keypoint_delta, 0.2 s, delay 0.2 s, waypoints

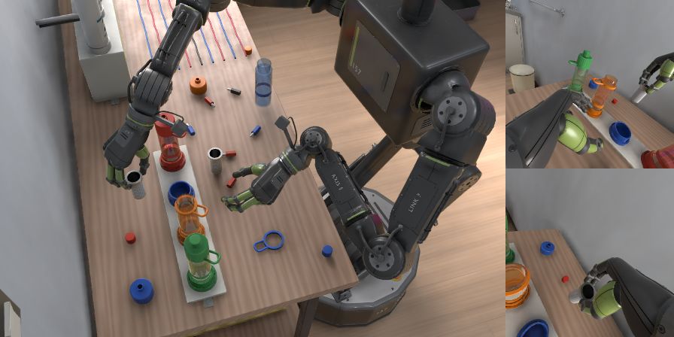R -263 947 659, 0 100 0, -71 0 -71, 31, tips 15 23 124, 24 68 126, 6 70 126, -9 40 59, -21 40 53. L -43 1010 672, -80 56 21, 25 0 97, 62, tips 15 -9 125, 24 -85 125, 6 -85 125, -10 -40 66, -21 -39 60. Base. Camera 1120, 0 81 58, 100 0 0

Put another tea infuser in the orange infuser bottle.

R557435470490499491510499511t501508499i500495499m500496499r499502498l500501499 L500500500500499496502499505t500500500i500499500m500500500r500500500l501500499 B500500500
